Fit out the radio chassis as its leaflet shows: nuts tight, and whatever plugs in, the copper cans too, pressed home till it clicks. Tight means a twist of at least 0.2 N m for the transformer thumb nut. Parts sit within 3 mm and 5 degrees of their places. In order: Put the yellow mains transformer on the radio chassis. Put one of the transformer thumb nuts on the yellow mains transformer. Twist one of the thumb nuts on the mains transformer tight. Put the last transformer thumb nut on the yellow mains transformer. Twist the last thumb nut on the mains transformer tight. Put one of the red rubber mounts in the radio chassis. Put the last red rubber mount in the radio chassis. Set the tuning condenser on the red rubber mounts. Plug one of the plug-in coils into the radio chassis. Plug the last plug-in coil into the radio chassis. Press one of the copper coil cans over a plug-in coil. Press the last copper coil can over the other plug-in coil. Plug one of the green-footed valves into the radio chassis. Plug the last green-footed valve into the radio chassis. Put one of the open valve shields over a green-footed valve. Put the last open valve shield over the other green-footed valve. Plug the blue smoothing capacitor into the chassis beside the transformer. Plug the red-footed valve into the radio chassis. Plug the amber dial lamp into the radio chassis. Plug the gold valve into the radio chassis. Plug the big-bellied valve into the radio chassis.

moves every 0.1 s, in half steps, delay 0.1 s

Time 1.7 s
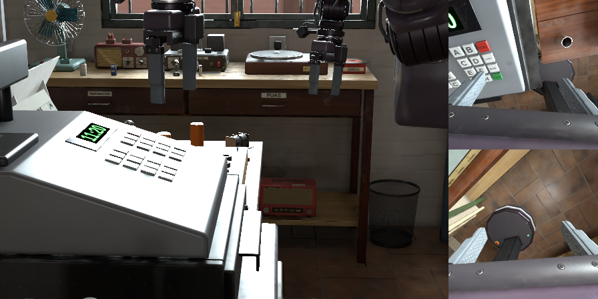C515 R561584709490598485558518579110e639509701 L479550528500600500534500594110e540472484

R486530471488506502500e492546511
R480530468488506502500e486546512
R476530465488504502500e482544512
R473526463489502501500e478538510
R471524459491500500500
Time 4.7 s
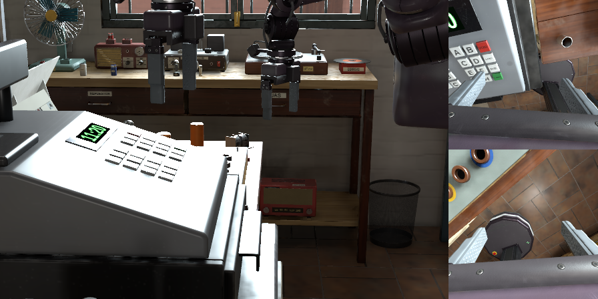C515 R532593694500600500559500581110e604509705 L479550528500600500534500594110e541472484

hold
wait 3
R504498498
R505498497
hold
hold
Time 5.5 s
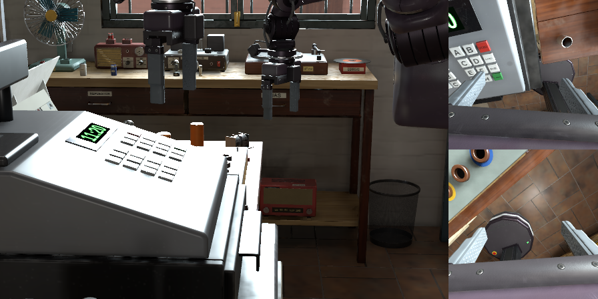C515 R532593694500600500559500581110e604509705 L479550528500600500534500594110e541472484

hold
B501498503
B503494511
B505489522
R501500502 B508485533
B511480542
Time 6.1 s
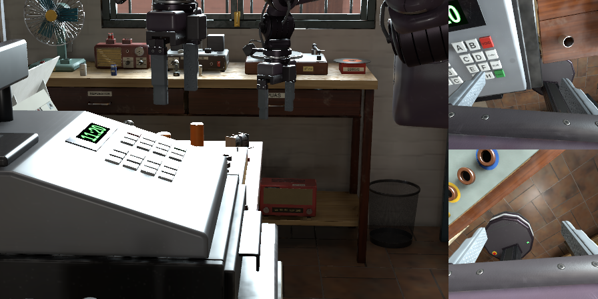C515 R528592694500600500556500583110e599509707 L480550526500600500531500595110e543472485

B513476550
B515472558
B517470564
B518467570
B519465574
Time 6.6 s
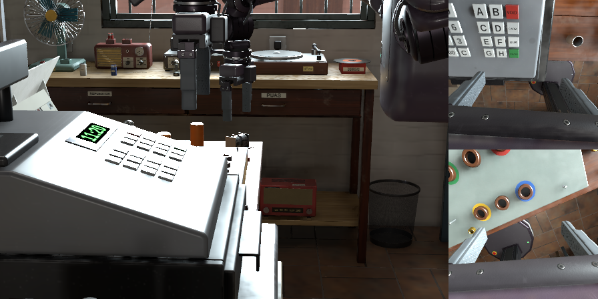C515 R502593690500600500538500593110e569509718 L489550516500600500511500599110e559472488

R502498499 B520464576
B521464577
B521464577
B520465575
B519466572
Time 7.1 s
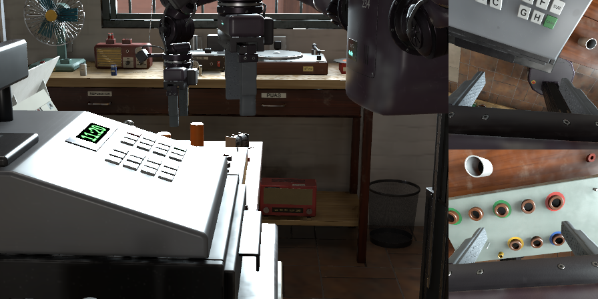C515 R467593676500600500509500600110e523509721 L506550506500600500481500598110e581472499

B518468568
B516471562
B514474555
B512478547
B510482539
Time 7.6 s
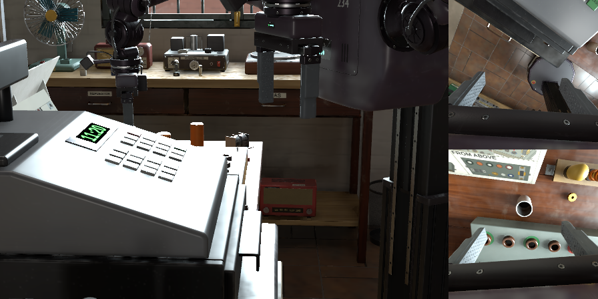C515 R441593655500600500484500599110e484509714 L521550501500600500457500590110e596472513

B507486529
B504491518
B502496508
hold
hold
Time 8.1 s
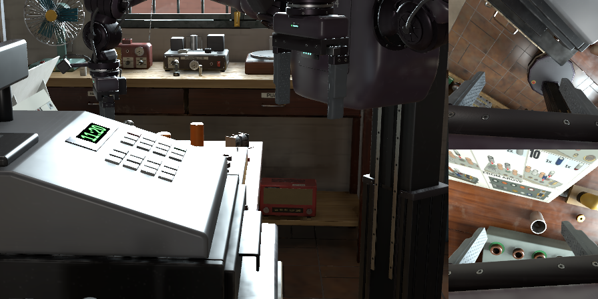C515 R433593646500600500474500597110e470509708 L528550500500600500448500586110e601472520

hold
hold
hold
hold
hold
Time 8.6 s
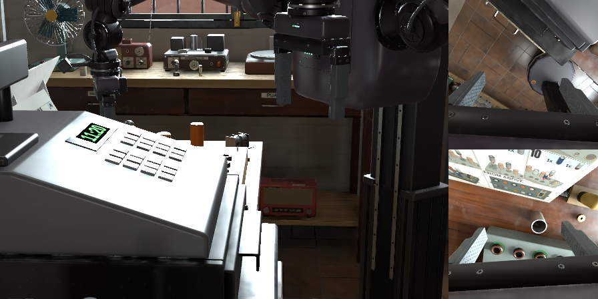C515 R433592646500600500474500597110e470509708 L528550500500600500448500586110e601472519

hold
B498498500
B492489501
B483476502
B476467503
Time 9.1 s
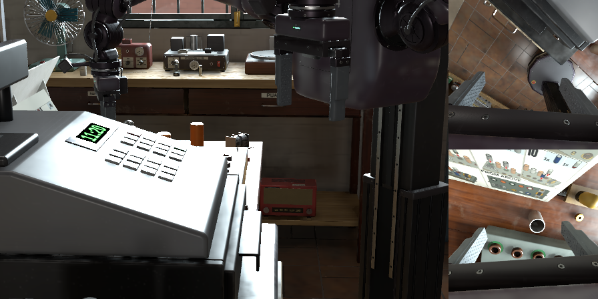C515 R433592648500600501474499597110e470509710 L528551501500600501448500586110e601472522

B475467503
B481474502
B491487501
hold
hold
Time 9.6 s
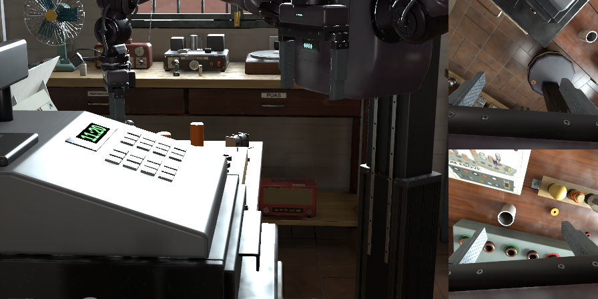C515 R435593667500600499473501596110e471509727 L531548522500600499448501585110e603472540

hold
hold
hold
hold
hold
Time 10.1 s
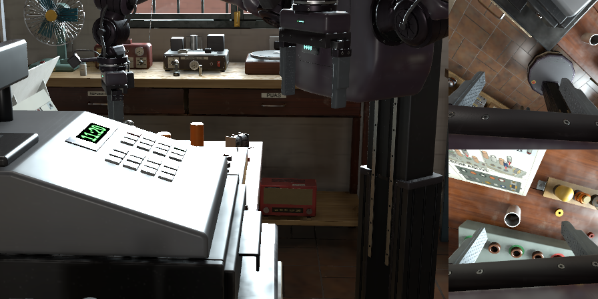C515 R435592664500600500473500596110e471509726 L531550519500600500448500585110e604472539

hold
hold
R494502515500500500482
R487508539
R479514557500502500500
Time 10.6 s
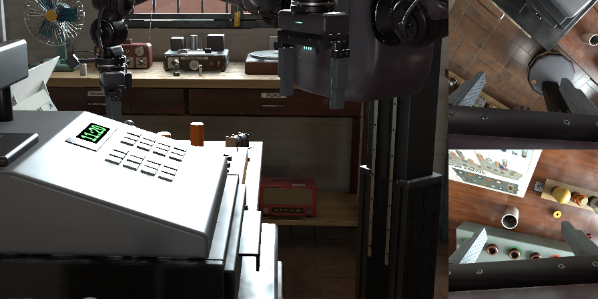C515 R433593666500600500473500596110e471509727 L531550518500600500448500585110e603472539

R471518568500504500500
R464520577500506500500
R461522583501506502500
R460524586501506502500e512512518
R460522586501506502500e508506511
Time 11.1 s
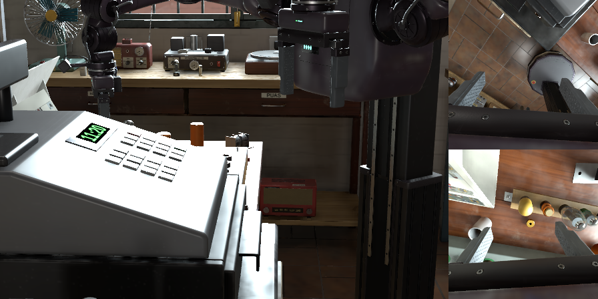C515 R423599686500600500478500597092e475514735 L531550519500600500448500585110e603472539

R460520586501506502500
R461522587500506500500
R463524586500506500500
R462524585501506502500
R460524586501506502500
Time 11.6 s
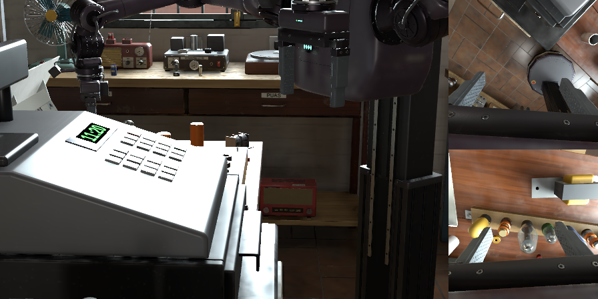C515 R411606710501600500483501599092e477517738 L531550519500600500448500585110e604472539

R461524583501506502500
R466524576501506502500
R470524566501504502500
R479524548
R488522532
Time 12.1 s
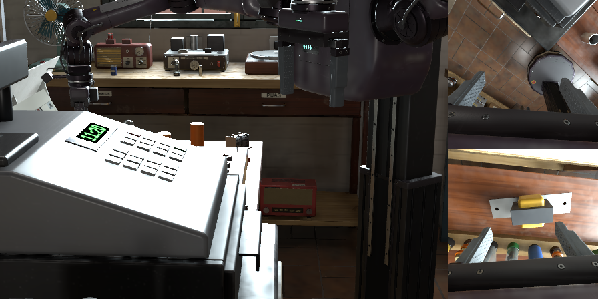C515 R401614731501600499488501599092e472520732 L531550519500600500448500585110e604472539

R495512516
hold
R504496500501502502500
hold
hold
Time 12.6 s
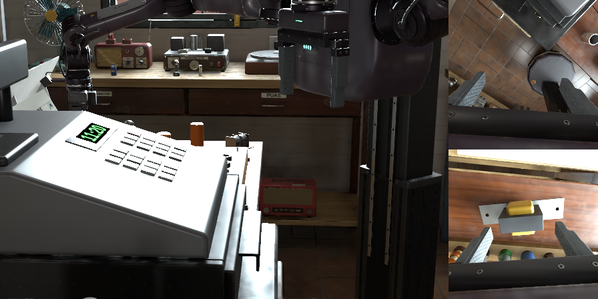C515 R399616734500600500489500599092e470522729 L531550519500600500448500585110e604472539

hold
hold
hold
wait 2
R504516495e493518492
R502536492500498500500e487532484
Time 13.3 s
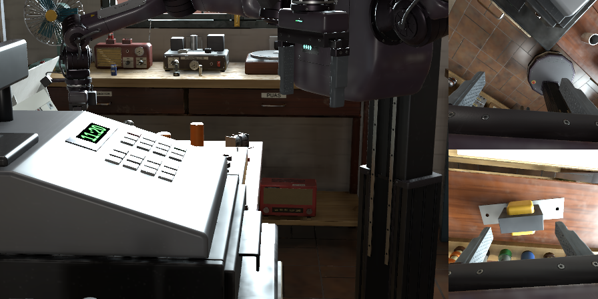C515 R399616734500600500489500599092e471522729 L531550519500600500448500585110e604472539

R503546496
R504546498
R504534498
R504520498
R504508498
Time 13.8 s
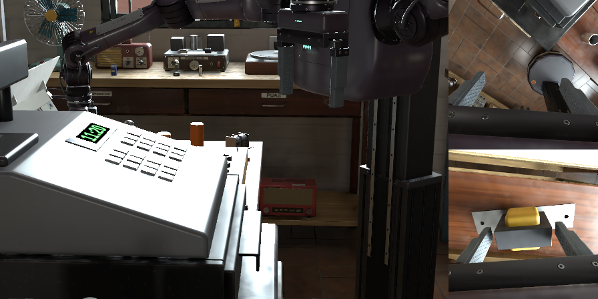C515 R399628733500600500488500599092e469529726 L530550519500600500448500585110e604472539

hold
hold
R504498500500500500467
hold
hold
hold
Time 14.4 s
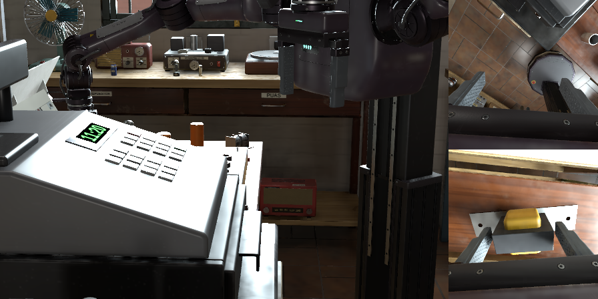C515 R399630733500600500488500599088e468530726 L531550519500600500448500585110e604472539

hold
hold
R504494498 L504500503
R504478498 L499508514e493496504
R504456495 L493516529e490496503
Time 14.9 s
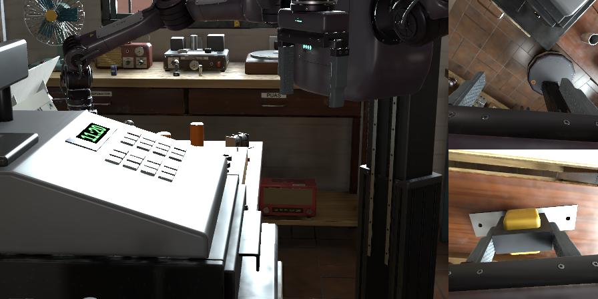C515 R399629733500600500488500599072e468530726 L530550520500600500447500585110e604472539

R507432487501498502500 L492522543
R514414479 L490530556501502502500
R522410461498496501500 L487534564
R529414445497494499500 L485536565
R534426433500494500500 L485532561500502500500
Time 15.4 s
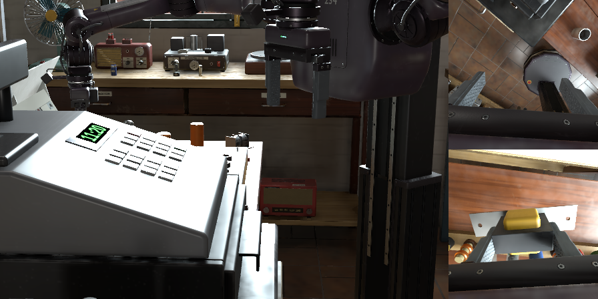C515 R402611727500600500485500599072e473522733 L526558534500600500448500586110e602473538

R537438425500496500500 L487524548
R540448419499496498500e509486509 L494512526
R544454414497494499500e502478499 L501504506
R545460412498494501500e500472496
R547464411500494500500e493472488
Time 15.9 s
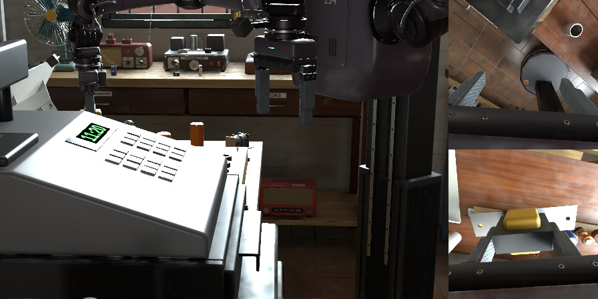C515 R412598706500600500480500598072e478518738 L523563543501600499449501586110e597473538

R548468412500494500500e488476482
R546470413500496500500e486476478
R543470412500496500500e484474475
R543470412499494498500e481474469
R544470414497494499500e479476466
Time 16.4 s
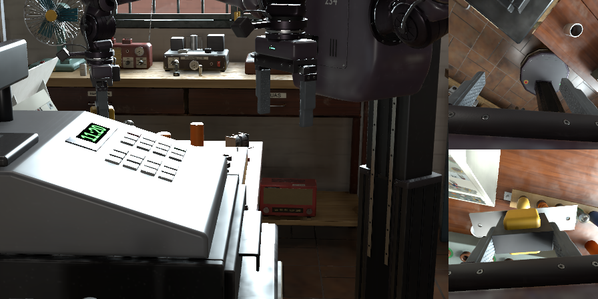C515 R424591683500600501476499597072e476512735 L523563543500600500449500586110e597473538

R543470420498496501500
R538474431500496500500
R530478447
R518484470
hold
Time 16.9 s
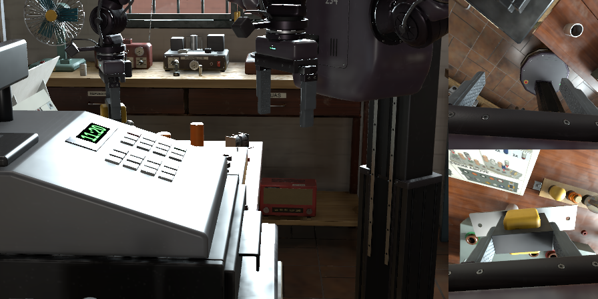C515 R434586664500600500472500596072e471507727 L523563543500600500449500586110e597473538

hold
hold
hold
hold
L508498498
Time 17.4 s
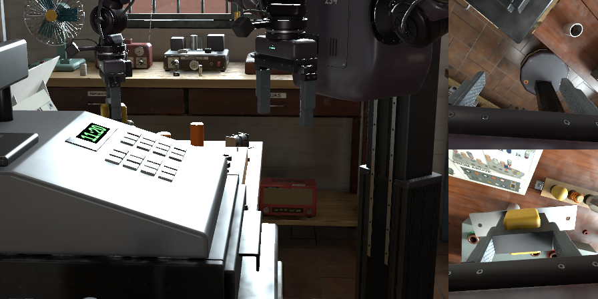C515 R434586664500600500472500596072e471507727 L523562543500600500449500586110e597473538

hold
hold
L506500499
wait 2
B500500498
B500501491
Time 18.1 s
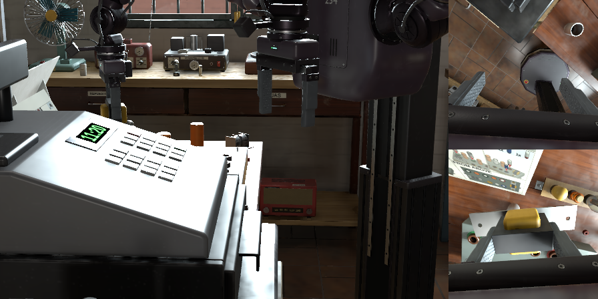C515 R434586664500600500472500596072e471507727 L523562543500600500449500586110e598473537

B500503481
B501505470
B502507460
B502508451
B502509444
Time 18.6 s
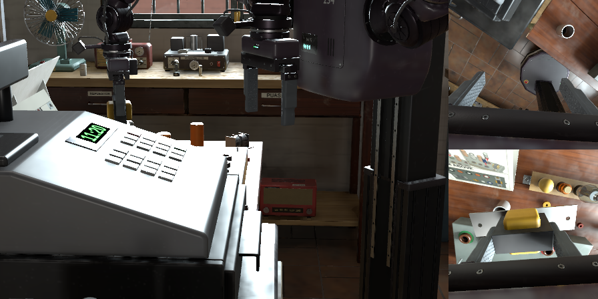C515 R436586675500600500481500598072e479506734 L515562546500600500457500590110e588473534

B503510437
B503512431
B503512426
B503512424
B503513423
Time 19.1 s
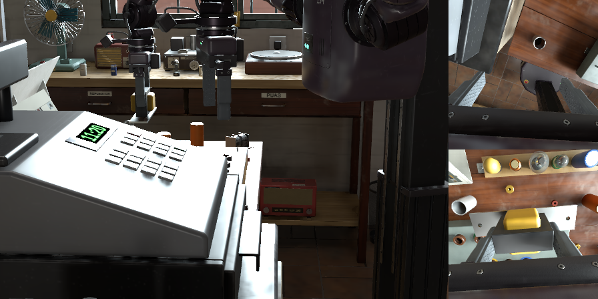C515 R449586703500600500506500600072e505507750 L492562559500600500481500598110e560473529

B503513423
B503512425
B503512428
B503511432
B503510438
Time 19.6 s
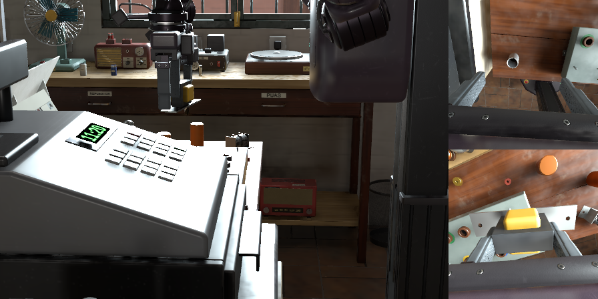C515 R471586732500600500535500594072e539507760 L472562581500600500510500599110e528473533

B503509446
B502508454
B501506463
B501504473
B501503483
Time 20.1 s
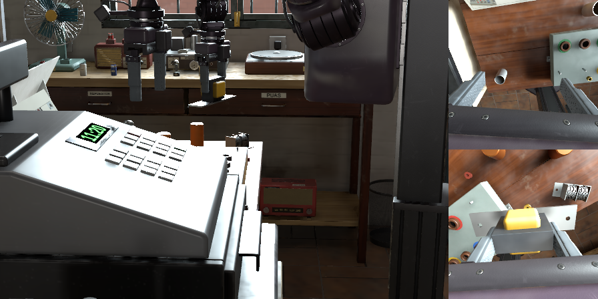C515 R491586746500600500553500585072e563507761 L461563599500600499530500595110e507473540

hold
hold
hold
hold
hold
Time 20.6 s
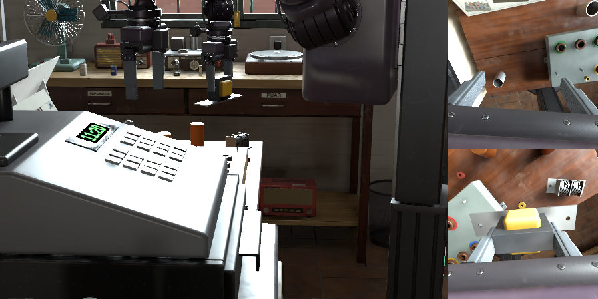C515 R494586748500600500555500583072e566507760 L460563601500600500532500595110e504473542

R501498486500488500500e488490495
R497504474500476500500e482480492
R495502471501468502500e480486493
R496500472501464502500e484492495
R498502476500464500500e484494495
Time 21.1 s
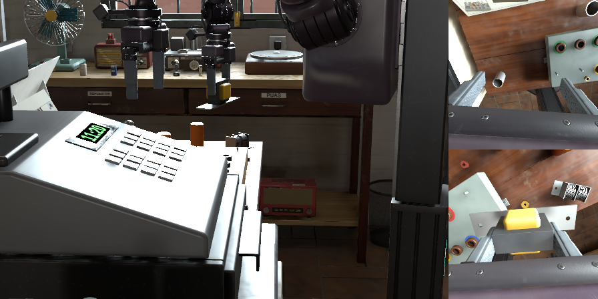C515 R493588744500600500541500591072e564504759 L460562601500600500532500595110e504473542

R499502478500464500500e484496495
R499502478500464500500e484496495
R497502479500462500500e484494495
R496502477500462500500e481494494
R496502477499464503500e483494493
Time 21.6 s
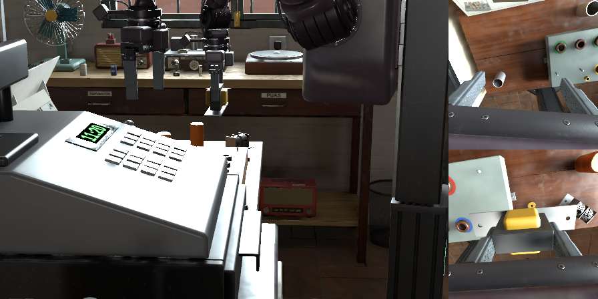C515 R492591739501600500506500600072e561504759 L460562601500600500532500595110e504473542

R498502476499464503500e485494494
R499502478500464500500e480494493
R499502478500464500500e480494493
R497502479500464500500e482504496
R497502479501462502500e481504494
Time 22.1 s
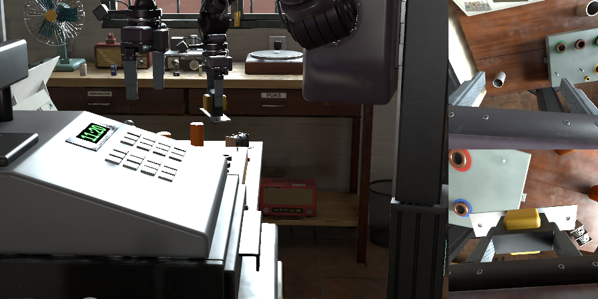C515 R491594733500600500471500596072e557503757 L460562601500600500532500595110e504473542

R499502478501462502500e483498493
R499500478500464500500e480498493
R498500476498464501500e479496491
R496502477498464501500e482494492
R499502478501464502500e481492490
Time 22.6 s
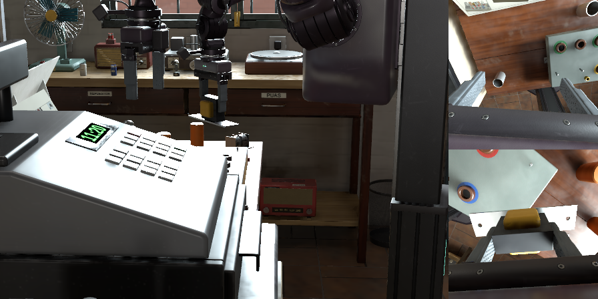C515 R490596727500600500439500579072e554503756 L460562601500600500532500595110e504473542

R499502478501462502500
R497502479500462500500
R497502479500464500500
R499502478500464500500
R499502478498464501500
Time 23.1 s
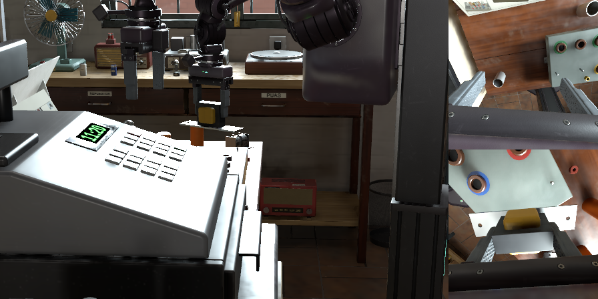C515 R488599722500600500415500552072e549502754 L460562601500600500532500595110e504473542

R497502479499464503500
R497502479501462502500
R499504478500464500500
R498504476500470500500
R497504474500476500500
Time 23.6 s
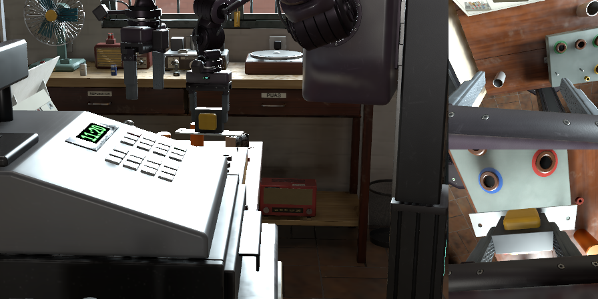C515 R487602716500600500402500519072e545502752 L460562601500600500532500595110e504473542

R499500482500486500500
hold
hold
hold
hold
